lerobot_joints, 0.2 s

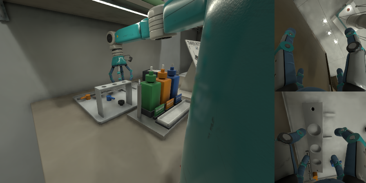R joints 70 63 -71 40 -84 95 50, 506 -562 67, -18 4 -98, -50 85 13, 84, tips 0 -49 123, 49 0 123, 0 48 123, -49 0 123. L joints 84 96 -58 114 -66 103 -48, 357 397 278, 0 0 -100, 0 -100 0, 126, tips 0 73 123, 73 0 123, 0 -73 123, -73 0 123. Torso joints 478. Base. Head -60 20. Camera 122 -80 222, 47 -81 -35, -86 -51 0
{"right_j1.pos": 69.6, "right_j2.pos": 63.0, "right_j3.pos": -70.6, "right_j4.pos": 40.0, "right_j5.pos": -84.4, "right_j6.pos": 94.6, "right_j7.pos": 49.6, "right_grip.pos": 66, "right_thumb_x.pos": 0.0, "right_thumb_y.pos": -48.7, "right_thumb_z.pos": 123.1, "right_index_x.pos": 48.8, "right_index_y.pos": 0.0, "right_index_z.pos": 123.3, "right_middle_x.pos": 0.0, "right_middle_y.pos": 48.3, "right_middle_z.pos": 123.4, "right_ring_x.pos": -48.6, "right_ring_y.pos": 0.0, "right_ring_z.pos": 123.0, "left_j1.pos": 84.2, "left_j2.pos": 95.8, "left_j3.pos": -58.0, "left_j4.pos": 114.0, "left_j5.pos": -66.3, "left_j6.pos": 102.7, "left_j7.pos": -48.3, "left_grip.pos": 100, "left_thumb_x.pos": 0.0, "left_thumb_y.pos": 72.7, "left_thumb_z.pos": 123.1, "left_index_x.pos": 72.8, "left_index_y.pos": 0.0, "left_index_z.pos": 123.1, "left_middle_x.pos": 0.0, "left_middle_y.pos": -72.8, "left_middle_z.pos": 123.1, "left_ring_x.pos": -72.8, "left_ring_y.pos": 0.0, "left_ring_z.pos": 123.1, "t1.pos": 478.1, "forward.pos": 0.0, "left.pos": 0.0, "turn_left.pos": 0.0, "pan.pos": -59.6, "tilt.pos": 20.5}

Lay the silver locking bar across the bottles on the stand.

{"right_j1.pos": 69.2, "right_j2.pos": 64.2, "right_j3.pos": -70.4, "right_j4.pos": 42.0, "right_j5.pos": -84.2, "right_j6.pos": 94.4, "right_j7.pos": 50.4, "right_grip.pos": 66, "right_thumb_x.pos": 0.0, "right_thumb_y.pos": -48.6, "right_thumb_z.pos": 123.0, "right_index_x.pos": 48.8, "right_index_y.pos": 0.0, "right_index_z.pos": 123.5, "right_middle_x.pos": 0.0, "right_middle_y.pos": 47.9, "right_middle_z.pos": 123.3, "right_ring_x.pos": -48.9, "right_ring_y.pos": 0.0, "right_ring_z.pos": 123.0, "left_j1.pos": 84.3, "left_j2.pos": 96.0, "left_j3.pos": -57.9, "left_j4.pos": 114.2, "left_j5.pos": -66.2, "left_j6.pos": 102.8, "left_j7.pos": -48.2, "left_grip.pos": 100, "left_thumb_x.pos": 0.0, "left_thumb_y.pos": 72.7, "left_thumb_z.pos": 123.1, "left_index_x.pos": 72.8, "left_index_y.pos": 0.0, "left_index_z.pos": 123.1, "left_middle_x.pos": 0.0, "left_middle_y.pos": -72.8, "left_middle_z.pos": 123.1, "left_ring_x.pos": -72.8, "left_ring_y.pos": 0.0, "left_ring_z.pos": 123.1, "t1.pos": 478.1, "forward.pos": 0.1, "left.pos": -0.4, "turn_left.pos": 0.4, "pan.pos": -59.5, "tilt.pos": 20.5}
